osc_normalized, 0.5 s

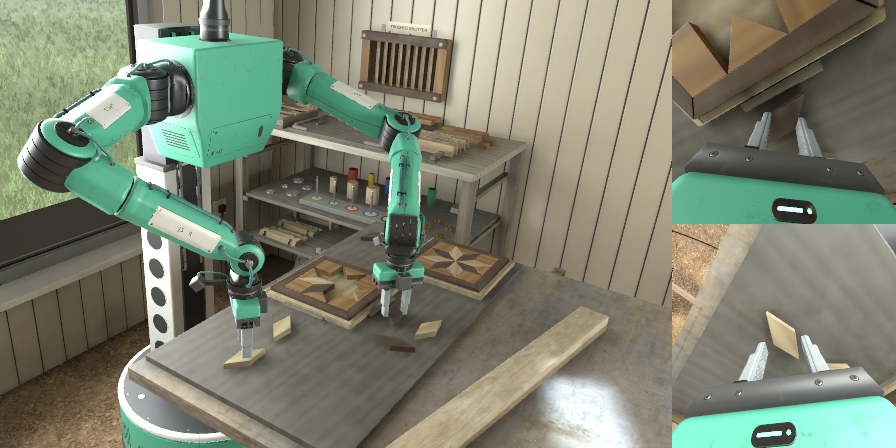R 471 -363 779, 0 0 -100, -76 65 0, 50. L 634 -12 757, 0 0 -100, 64 77 0, 38. Base. Camera 1193 -1166 1511, -50 78 -39, 83 56 5

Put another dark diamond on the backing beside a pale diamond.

[0.000, 0.000, 0.000, 0.000, 0.000, 0.000, 0.09, -0.007, 0.003, 0.148, -0.007, -0.008, 0.013, 0.43, 0.000, 0.000, 0.000]
